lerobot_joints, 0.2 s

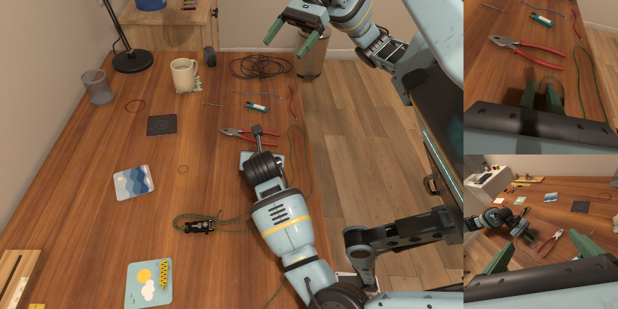R joints 37 68 39 121 -73 83 -8, 437 -386 268, 58 59 -57, 66 -75 -10, 110. L joints 91 -2 -67 79 -106 59 -30, 484 -216 15, -6 -76 -65, -100 9 0, 21. Torso joints 288. Camera 548 349 667, 3 -66 -75, -100 -4 -1
{"right_j1.pos": 36.8, "right_j2.pos": 67.6, "right_j3.pos": 38.9, "right_j4.pos": 121.5, "right_j5.pos": -72.6, "right_j6.pos": 83.2, "right_j7.pos": -8.0, "right_grip.pos": 100, "left_j1.pos": 90.5, "left_j2.pos": -1.7, "left_j3.pos": -66.5, "left_j4.pos": 78.8, "left_j5.pos": -106.1, "left_j6.pos": 59.1, "left_j7.pos": -30.4, "left_grip.pos": 20, "t1.pos": 288.2}

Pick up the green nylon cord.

{"right_j1.pos": 36.8, "right_j2.pos": 67.6, "right_j3.pos": 38.7, "right_j4.pos": 121.3, "right_j5.pos": -72.6, "right_j6.pos": 83.1, "right_j7.pos": -8.2, "right_grip.pos": 100, "left_j1.pos": 90.4, "left_j2.pos": -1.9, "left_j3.pos": -66.8, "left_j4.pos": 78.1, "left_j5.pos": -106.2, "left_j6.pos": 59.1, "left_j7.pos": -30.8, "left_grip.pos": 17, "t1.pos": 288.1}
